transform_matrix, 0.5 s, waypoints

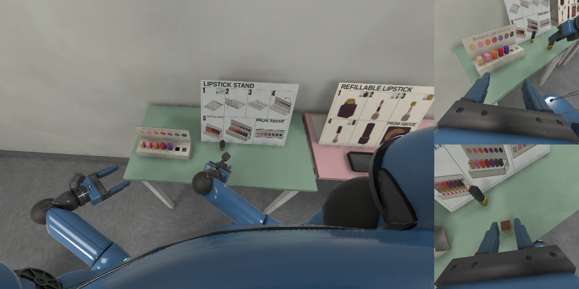R 402 -125 66, 48 -46 -75, -69 -72 1, 34. L 438 281 128, 50 -74 -45, -86 -48 -18, 69. Base. Camera 96 -17 797, 50 -13 -86, -24 -97 0
right matrix: 0.542 -0.690 0.479 0.402 -0.512 -0.724 -0.463 -0.125 0.666 0.005 -0.746 0.066; gripper: 0.034
left matrix: 0.085 -0.859 0.505 0.438 -0.475 -0.480 -0.738 0.281 0.876 -0.177 -0.448 0.128; gripper: 0.069
base: 0.000 0.000 0.000

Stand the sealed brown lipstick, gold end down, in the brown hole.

right matrix: 0.540 -0.690 0.481 0.403 -0.513 -0.723 -0.462 -0.127 0.667 0.003 -0.745 0.065; gripper: 0.012
left matrix: 0.084 -0.859 0.505 0.438 -0.474 -0.480 -0.738 0.282 0.876 -0.177 -0.448 0.128
